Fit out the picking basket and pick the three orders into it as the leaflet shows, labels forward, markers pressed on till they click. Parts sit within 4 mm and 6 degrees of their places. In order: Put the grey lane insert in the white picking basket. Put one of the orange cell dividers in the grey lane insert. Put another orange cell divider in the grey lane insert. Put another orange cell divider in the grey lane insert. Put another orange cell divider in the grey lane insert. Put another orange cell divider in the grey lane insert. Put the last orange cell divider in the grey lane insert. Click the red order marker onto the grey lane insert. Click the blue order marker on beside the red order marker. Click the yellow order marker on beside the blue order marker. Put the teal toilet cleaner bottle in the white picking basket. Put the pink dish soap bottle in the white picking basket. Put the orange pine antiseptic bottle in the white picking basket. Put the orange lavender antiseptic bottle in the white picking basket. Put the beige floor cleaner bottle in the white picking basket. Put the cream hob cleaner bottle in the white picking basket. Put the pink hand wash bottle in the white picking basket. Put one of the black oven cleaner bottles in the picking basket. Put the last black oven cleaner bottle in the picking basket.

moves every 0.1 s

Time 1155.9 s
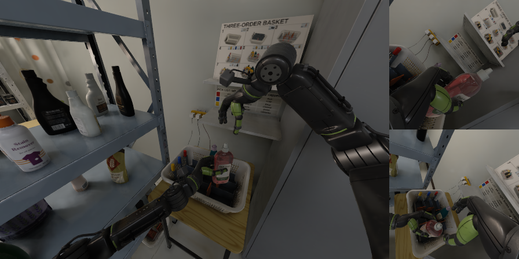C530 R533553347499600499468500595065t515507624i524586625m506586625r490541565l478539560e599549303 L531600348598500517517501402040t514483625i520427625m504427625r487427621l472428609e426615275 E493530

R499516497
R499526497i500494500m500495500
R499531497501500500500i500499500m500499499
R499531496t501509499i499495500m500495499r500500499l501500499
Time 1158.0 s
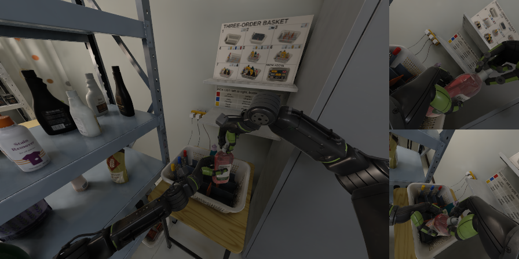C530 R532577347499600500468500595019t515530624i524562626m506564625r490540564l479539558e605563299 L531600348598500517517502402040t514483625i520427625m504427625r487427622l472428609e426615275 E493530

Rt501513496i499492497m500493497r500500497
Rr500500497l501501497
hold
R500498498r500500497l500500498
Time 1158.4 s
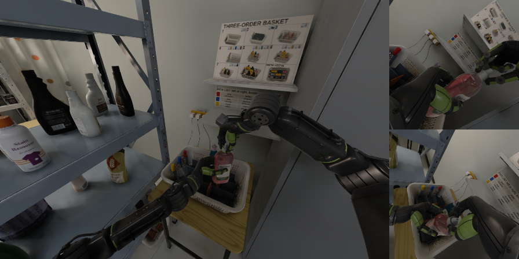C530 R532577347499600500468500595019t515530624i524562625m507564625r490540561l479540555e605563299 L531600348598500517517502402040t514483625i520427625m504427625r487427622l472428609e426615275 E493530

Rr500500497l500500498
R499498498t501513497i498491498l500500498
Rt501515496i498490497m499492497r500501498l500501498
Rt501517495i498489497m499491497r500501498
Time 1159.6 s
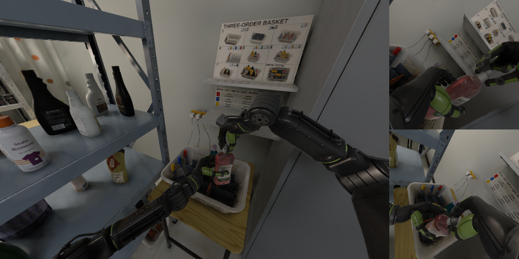C530 R533578346499600500468500595019t514529624i524562626m506564626r490543556l478541551e605563299 L531600348598500517517501402072t515498624i520411626m504411625r487411622l472410609e426615275 E493530

Ll500498499
hold
L494499498i501500500l500498499
L485499496
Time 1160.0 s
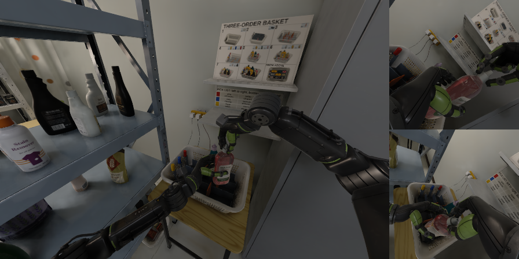C530 R533577346499600500468500595019t514529624i524562626m506564626r490543556l478541551e605563299 L529600348598500517517501402071t514497624i521411626m504410625r487410622l473411609e425615275 E493530

R499497500 L476498494
R500498501500501499500 L470498494e473493493
R503499504500504499500 L469500494500500500500
R505501508500506500500 L469503494500498501500
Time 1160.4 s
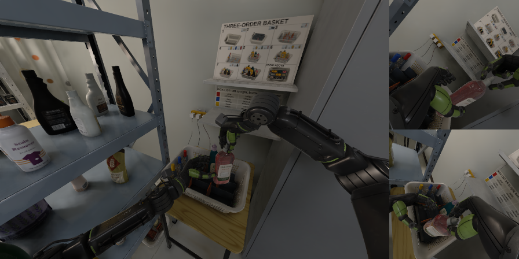C530 R534578348500600500472500596019t514529624i524562626m506564626r490543556l478541551e605563299 L517600346598501518518501402071t514497624i521411626m504410625r487410622l473412609e415613271 E493530

R508502512501508500500t502513496 L473510497500495502500
R510503514501510500500 L480518500500491502500
R512504518500512500500 L486522503501488503500
R514505522500514500500 L491524504501487503500e516523481
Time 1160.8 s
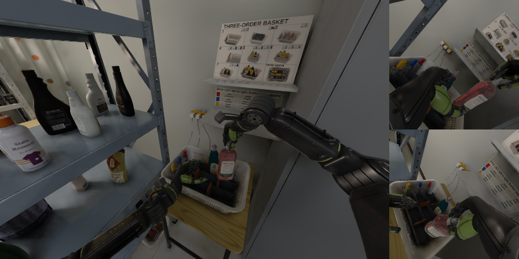C530 R539581356499600500488500599019t514529624i524562626m506564626r490543556l478541551e604564300 L509609347595505532532503405071t514497624i521411626m504410625r487410622l473412609e413619262 E493530

R516507525501516500500e496499503 L493524504500488503500e518521482
R517508526501516500500 L493522504500488503500e520519482
R517509526501515499500t503514496i499492497m500493497 L494519503500490503500
R517513527500514499500t503516495i498491496m500492496 L496515502500492502500
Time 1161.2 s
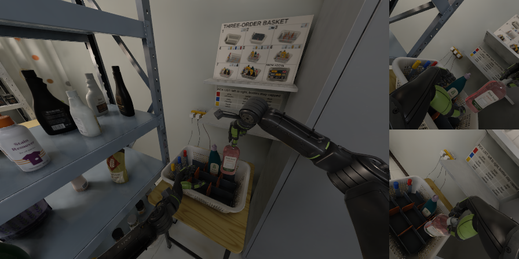C530 R546586369500600500512500599018t515529624i524562626m506564625r490543556l478541551e602564301 L506619350588509547547504412071t514497624i521411626m504410625r487410622l473412609e421626255 E493530

R516514526500512500500t503518494i498490496m500491496 L497509501500495501500
R515515524501510500500t502519494 L498503499500498500500
R513515521501508499500
R511514518501506499500
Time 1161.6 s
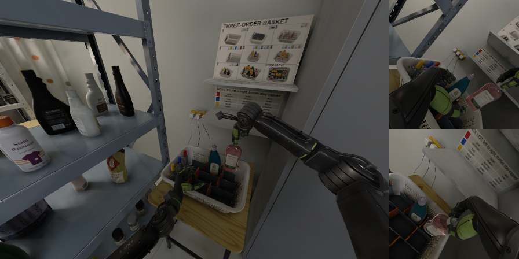C530 R553594380500600500526500597018t515530624i524562625m506563625r490543556l478541551e599567303 L505621350586510550550505413071t514497624i521411626m504410625r487410622l473412609e423629252 E493530

R508511515501504500500t501515495i498491497m500493497
R506509511t501513496i499492498m500494497
R504507507i499493498m500494498
R502504503
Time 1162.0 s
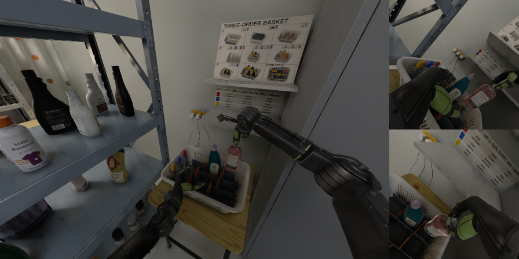C530 R556599385499600500528500596018t515529624i524562626m506564625r490543556l478541551e598569303 L505621350586510550550504413071t514497624i521411626m504410625r487410622l473412609e423629252 E493530

R500501501
hold
hold
hold
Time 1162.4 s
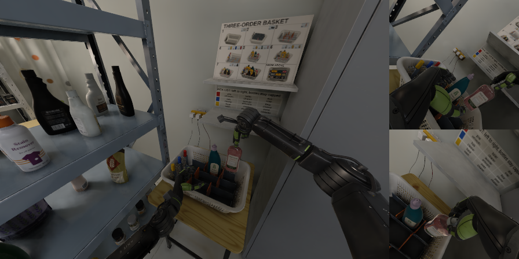C530 R556600385499600501528500596018t515530624i524562626m506564625r490543556l478541551e598569303 L505620350586509550550504413071t514497624i521411626m504410625r487410622l473412609e423629252 E493530

hold
hold
R499495499
R499494499
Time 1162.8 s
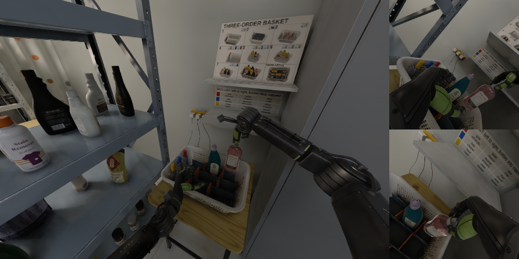C530 R556599385499600501528499596018t515530624i524562626m506564625r490543556l478541551e597569303 L505620350586510550550504413071t514497624i521411626m504410625r487410622l473412609e423629252 E493530

R499495498
hold
hold
hold
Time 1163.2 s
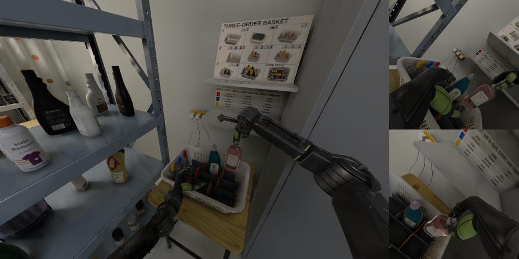C530 R556599385499600501528499596018t515530624i524562626m506564625r490543556l478541551e598569303 L505620350586510550550504413071t514497624i521411626m504410625r487410622l473412609e423629252 E493530

hold
hold
hold
hold
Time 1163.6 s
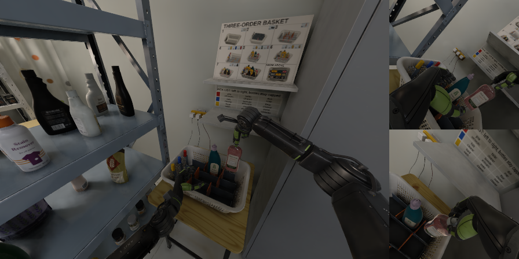C530 R556599385499600501528500596018t515530624i524562626m506564625r490543556l478541551e598569303 L505620350586510550550504413071t514497624i521411626m504410625r487410622l473412609e423629252 E493530

R499499498500501500500
R499501498
R498505497500501500500
R498508497
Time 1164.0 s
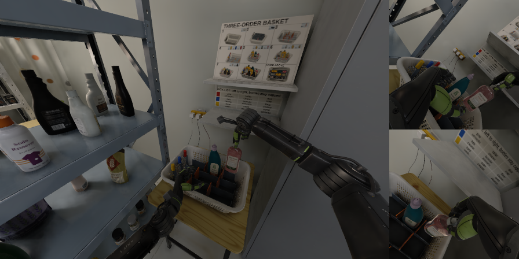C530 R556601385499600500530500596018t515530624i524562626m506564625r490543556l478541551e598570303 L505620350586510550550504413071t514497624i521411626m504410625r487410622l473412609e423629252 E493530

R499512497501501499500
R499515497
R498519497500501500500
R498522498
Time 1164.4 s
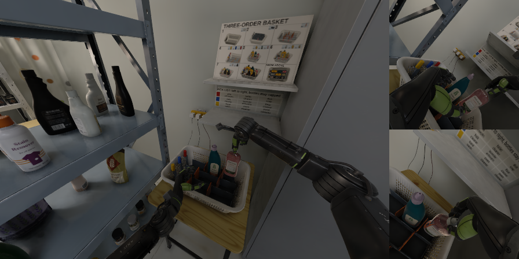C530 R556610384500600501531499595018t515530624i524562626m506564625r490543556l478541551e598574302 L505620350586510550550504413071t514497624i521411626m504410625r487410622l473412609e423629252 E493530

R498523498500501500500e499507499
R499523498
R500521499
R499519499
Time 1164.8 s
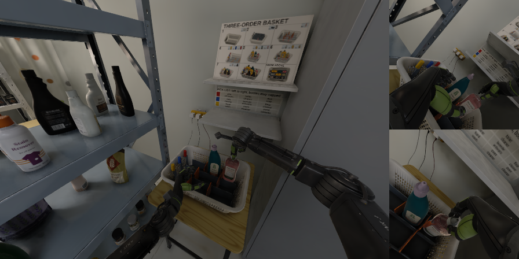C530 R556621384500600501532500595018t515530624i524562626m506564625r490543556l478541551e598578301 L505620350586510550550504413071t514497624i521411626m504410625r487410622l473412609e423629252 E493530

R498514499
R498510499500500499500
R499506499
R499503499
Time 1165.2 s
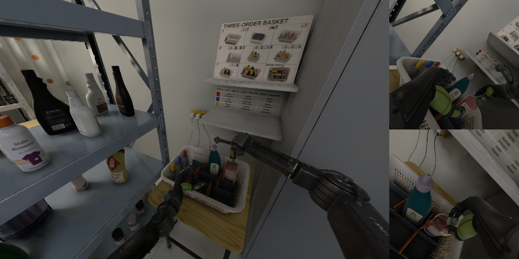C530 R555627384500600500532500595018t515530624i524562626m506564625r490543556l478541551e597580301 L505620350586510550550504413071t514497624i521411626m504410625r487410622l473412609e423629252 E493530

R500500499
hold
R500497498500500500500t502512497i498492498m500493497
hold
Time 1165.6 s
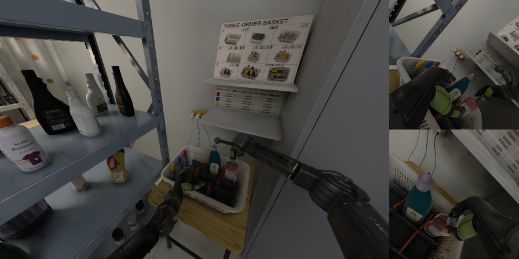C530 R556627384500600500532500595019t515529624i524562626m506564625r490543556l478541551e597581301 L505620350586510550550504413071t514497624i521411626m504410625r487410622l473412609e423629252 E493530

hold
hold
hold
hold
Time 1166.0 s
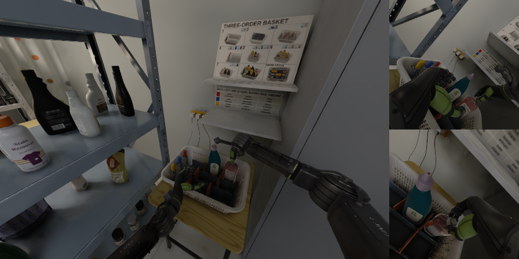C530 R556627384500600500532500595019t515529624i524561626m506563625r490543556l478541551e597581301 L505620350586510550550504413071t514497624i521411626m504410625r487410622l473412609e423629252 E493530

hold
hold
hold
hold
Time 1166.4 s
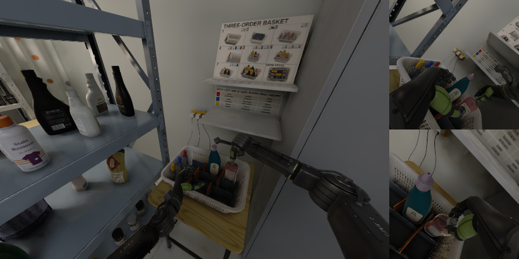C530 R556627384500600500532500595019t515529624i524561626m506563625r490543556l478541551e597581301 L505620350586510550550504413071t514497624i521411626m504410625r487410622l473412609e423629252 E493530

hold
hold
hold
R498497499
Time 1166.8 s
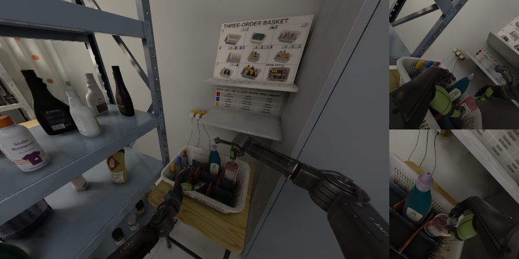C530 R556627384500600500532500595019t515529624i524561626m506563625r490543556l478541551e597581301 L505620350586510550550504413071t514497624i521411626m504410625r487410622l473412609e423629252 E493530

R498498499500499500500
R499499498
R499500498500499500500
R499501498
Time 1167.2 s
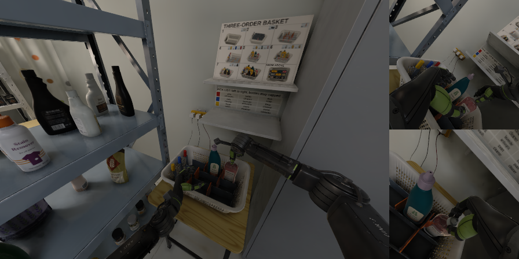C530 R555628384500600500530500595019t515529624i524561626m506563625r490543556l478541551e597581301 L505620350586510550550504413071t514497624i521411626m504410625r487410622l473412609e423629252 E493530

R499501498
R499500499
hold
hold
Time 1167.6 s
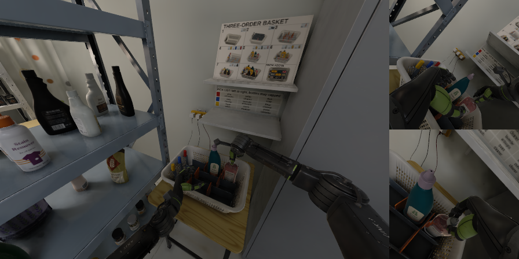C530 R555629384500600500530500595019t515529624i524561626m506563625r490543556l478541551e597582301 L505621350586510550550504413071t514497624i521411626m504410625r487410622l473412609e423629252 E493530

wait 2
R499500498t500513496
R499501498
hold
Rt501514496
Rt501516496i498491497m500492497
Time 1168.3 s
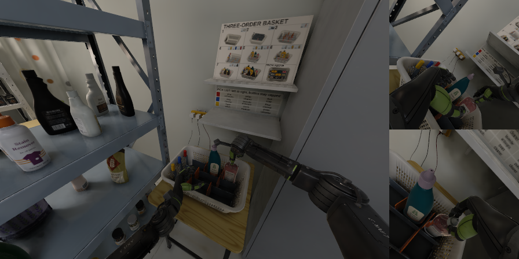C530 R555629384500600500530500595018t515529624i524561626m506563625r490543556l478541551e597582301 L505620350586509550550505413071t514497624i521411626m504410625r487410622l473412609e423629252 E493530

R499500499t502518495i498490496m500491496
hold
Rt501510497i499495498m500495498
Rt500501499i500500501m500499500
Rt500498500i500502500m500502500
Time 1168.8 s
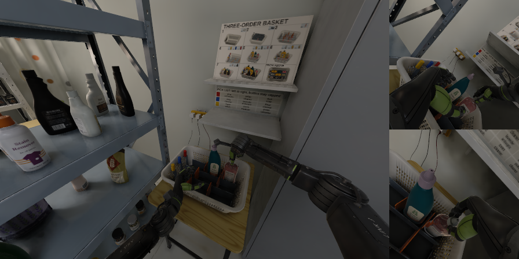C530 R555629384500600500530500595020t515528624i524562626m506564625r490543556l478541551e597582301 L505620350586509550550505413071t514497624i521411626m504410625r487410622l473412609e423629252 E493530

Rt500496500i500504500m500504500
Rt500491500i500512499m500509500r500499502l500499501
Rt500489500i500516499m500513500r500498504l500499503
Rt500494500i500511499m500509500r500496505
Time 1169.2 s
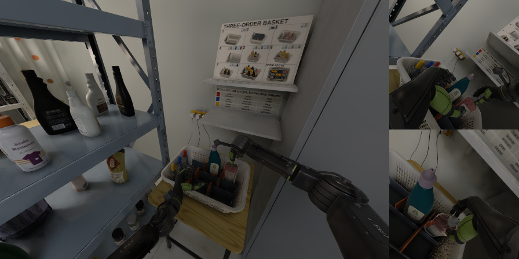C530 R555630384500600500530500595042t514519624i524576625m506575625r490542559l478540553e597582301 L506620350586509550550504413071t514497624i521411626m504410625r487410622l473412609e423629252 E493530

Ri500503500m500503500r500499506l501499505
Rr500500504
Rr500501503l500500503
R500494499i500499500r500500502l500500502
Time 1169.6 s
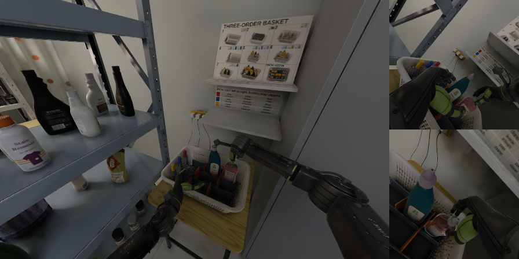C530 R555629384500600500530500595043t514518624i524576625m506576625r490541564l478540557e597582301 L505620350586509550550504413071t514497624i521411626m504410625r487410622l473412609e423629252 E493530

R500486499r500500502l500500502
R499479499
R499475499
R499475499r500499501l501499501
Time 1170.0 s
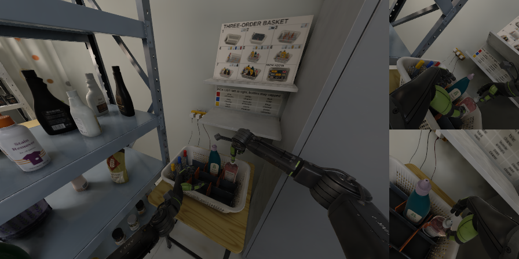C530 R555621384500600500530500595043t514518624i524576625m506576625r490541565l478540559e597579301 L505620350586509550550505413071t514497624i521411626m504410625r487410622l473412609e423629252 E493530

R499478499
R498484499e500491502
R499492499
hold
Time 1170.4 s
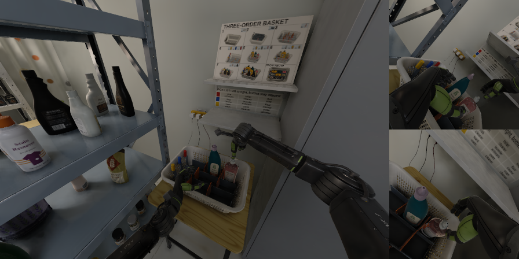C530 R555616384500600500530500595043t514518624i524576625m506576625r490540566l479539560e598576302 L505621350586509550550505413071t514497624i521411626m504410625r487410622l473412609e424629252 E493530

hold
hold
R494493490499498503500
R489489480498496507500
R484493470497494511500
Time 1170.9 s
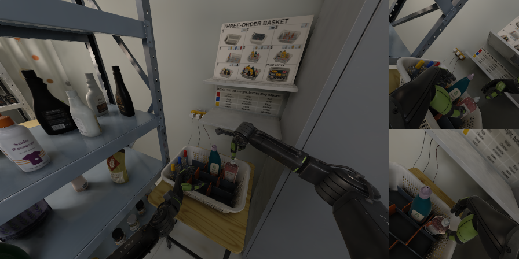C530 R553614380495600498527503596043t514518624i524576625m506576625r490540566l479539560e600576300 L506621350586509550550504413071t514497624i521411626m504410625r487410622l473412609e424629252 E493530

R480500463495492514500
R479502460495491515500
R478502459495491515500
R477502459494491516500
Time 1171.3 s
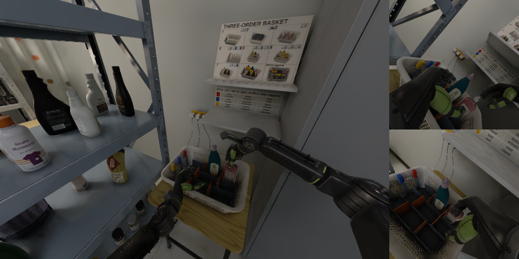C530 R543614363475596490513514598043t514518624i524576625m506576625r490540566l479539560e608579293 L505621350586510550550505413071t514497624i521411626m504410625r487410622l473412609e423629252 E493530

R476503459494490516500e517504482
R477503459494490516500
R477503459494491516500
R477503459495491516500
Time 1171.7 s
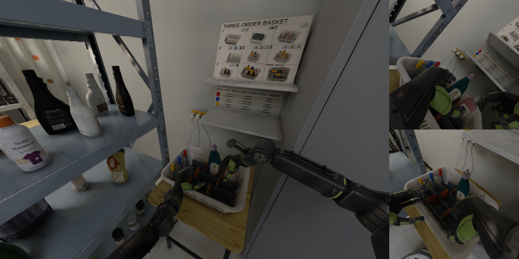C530 R533615345455586477495524597043t514518624i524576625m506576625r490540566l479539560e615581285 L505620350586509550550504413071t514497624i521411626m504410625r487410622l473412609e423629253 E493530

R477504459495491515500
R477504459494491516500
R476504459494491516500 L499499498
R477504460495491515500 L497499491500501500500
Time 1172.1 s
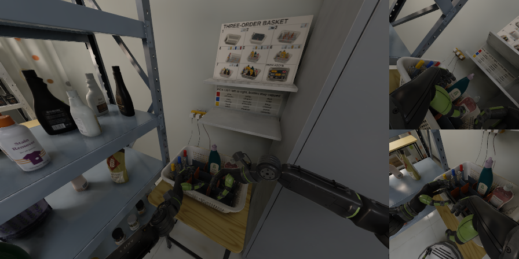C530 R522617326441571463475528593043t514518624i524576625m506576625r490540566l479539560e620584278 L505620350586509550549505413071t514497624i521411626m504410625r487410622l473412609e423629253 E493530

R477505459495491515500 L494500483500502500500
R476506457495491516500 L491501475499504501500
R477509457495491515500 L489501471499505501500
R482516457494493512500 L489502468500505500500e476495481
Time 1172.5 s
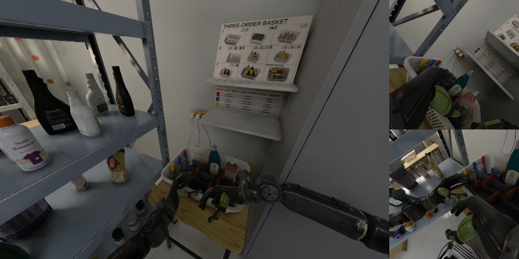C530 R512619308432553449457527586043t514518624i524576625m506576625r490540566l479539560e621589272 L502621341589511545545504411071t514497624i521411626m504410625r487410622l473412609e416628247 E493530

R487524456494496508500 L489502467500505500500e476493479
R495532460495499503500 L489501466499506501500e476492478
R502538465496501499500 L489501467499506501500e478492478
R509542470497504495500 L489502467499506500500e479492477
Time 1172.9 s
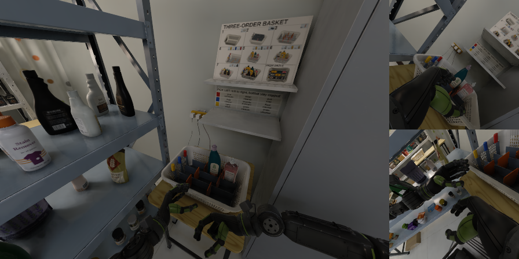C530 R510633291430544444453531583043t514518624i524576625m506576625r490540566l479539560e623594264 L498622326592513538538503407071t514497624i521411626m504410625r487410622l473412609e406625237 E493530

R513543474497506492500 L489502467499506500500e480490476
R515543477498506491500 L490502469499505501500e482490477
R516545479498506491500 L491501473500504501500e486491478
R516545479498506490500 L493501479500504500500e491494480
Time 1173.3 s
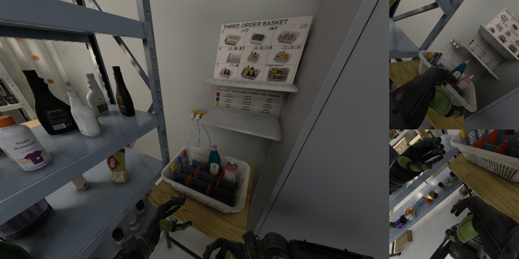C530 R516653281431551448465539585043t514518624i524576625m506576625r490540566l479539560e625595257 L494623312594514531531503405071t514497624i521411626m504410625r487410622l473412609e398620227 E493530

R515544478498507490500 L495500484500503500500e496497483
R515544479498507490500 L497500491e499499490
R516544479498506490500 Le500500497
R516545479498506490500
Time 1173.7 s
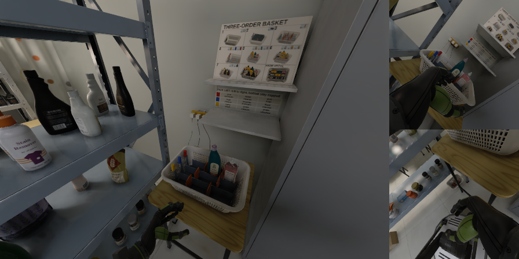C530 R523673272434559453480546586043t514518624i524576625m506576625r490540566l479539560e623601247 L492623308595514528528503404071t514497624i521411626m504410625r487410622l473412609e396620222 E493530

R515545479498507490500
R515544479498507490500
R516544479498506490500
R516545479498507490500
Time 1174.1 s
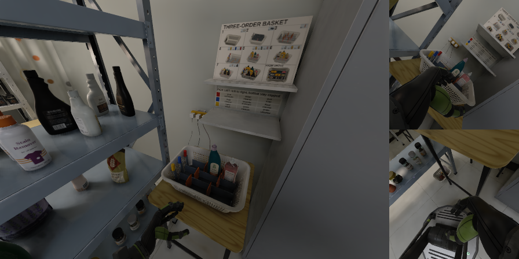C530 R530694263439567457496551586043t514518624i524576625m506576625r490540566l479539560e619608235 L492623308595514528528503404071t514497624i521411626m504410625r487410622l473412609e396620223 E493530

R515544479498507490500e484516475
R515545478497506490500
R515544479498506490500
R515544479498507490500
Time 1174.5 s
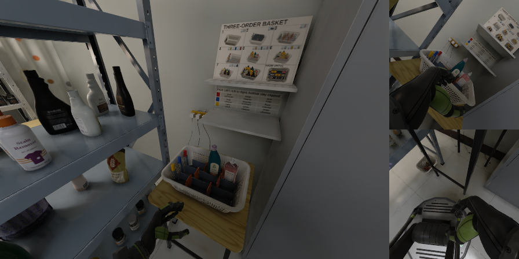C530 R537714254445574461512553584043t514518624i524576625m506576625r490540566l479539560e611615224 L492623308595514528528503404071t514497624i521411626m504410625r487410622l473412609e396620223 E493530

R515544479498507490500
R515544480498506490500
R514541481498506490500
R511534484498505492500
